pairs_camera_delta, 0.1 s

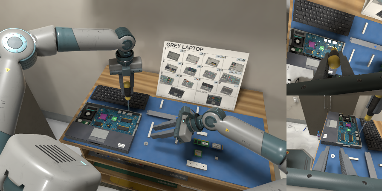R 51 153 906, -76 28 59, 27 -68 68, 32. L -71 -21 962, 0 70 71, 99 -10 10, 29. Base. Camera 1696, 0 -70 -72

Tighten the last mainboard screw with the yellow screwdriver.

R: position x=+0 y=+0 z=+0 | L: position x=+26 y=+4 z=-5 rotation rx=+0.2 ry=-25.6 rz=-26.7 grip=-9 | base forward=+0 left=+0 turn_left=+0.0
